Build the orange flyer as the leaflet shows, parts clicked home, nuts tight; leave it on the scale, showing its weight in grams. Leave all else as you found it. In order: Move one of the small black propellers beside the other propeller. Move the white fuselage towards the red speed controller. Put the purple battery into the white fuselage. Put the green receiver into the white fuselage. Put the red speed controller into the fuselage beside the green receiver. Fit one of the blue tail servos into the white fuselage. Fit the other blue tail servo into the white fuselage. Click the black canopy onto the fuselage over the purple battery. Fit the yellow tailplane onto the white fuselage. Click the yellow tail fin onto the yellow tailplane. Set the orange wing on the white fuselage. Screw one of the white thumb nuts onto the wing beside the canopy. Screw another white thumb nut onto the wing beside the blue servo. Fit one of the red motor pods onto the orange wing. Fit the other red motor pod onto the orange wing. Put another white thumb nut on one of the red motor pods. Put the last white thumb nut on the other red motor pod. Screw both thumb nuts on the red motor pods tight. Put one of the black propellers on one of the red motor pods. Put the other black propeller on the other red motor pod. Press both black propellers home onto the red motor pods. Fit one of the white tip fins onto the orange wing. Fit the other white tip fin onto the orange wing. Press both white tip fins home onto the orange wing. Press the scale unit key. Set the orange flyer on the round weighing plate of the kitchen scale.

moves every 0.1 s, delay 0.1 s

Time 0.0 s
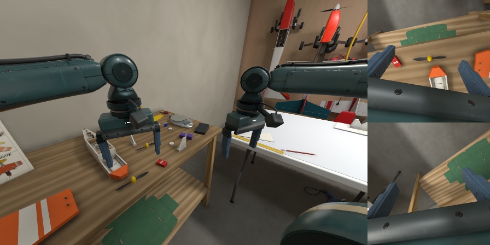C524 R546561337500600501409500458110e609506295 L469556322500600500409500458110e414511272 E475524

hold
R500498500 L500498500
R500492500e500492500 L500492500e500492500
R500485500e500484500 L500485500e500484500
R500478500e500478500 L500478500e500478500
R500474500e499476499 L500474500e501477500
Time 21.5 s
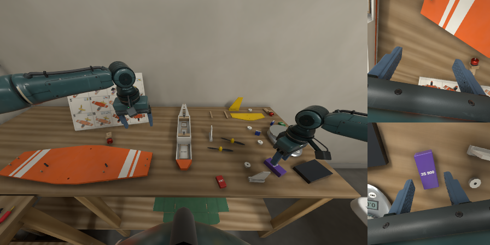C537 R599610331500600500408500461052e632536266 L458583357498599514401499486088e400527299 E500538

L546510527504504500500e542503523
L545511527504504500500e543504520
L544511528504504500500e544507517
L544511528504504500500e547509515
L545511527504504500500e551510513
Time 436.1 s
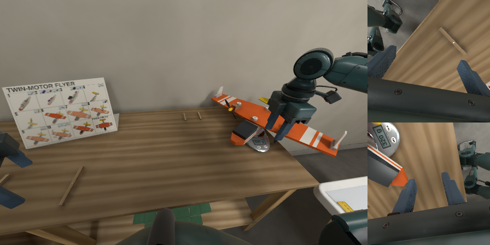C537 R577573333500600500503500400044e627525278 L407573291500600500439500579107e368527227 E493538

hold
hold
hold
hold
hold
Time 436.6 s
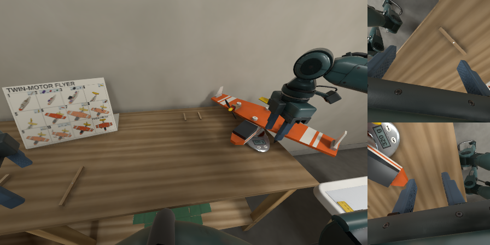C537 R577573333500600500503500400044e627525278 L407573291500600500439500579107e368527227 E493538

done
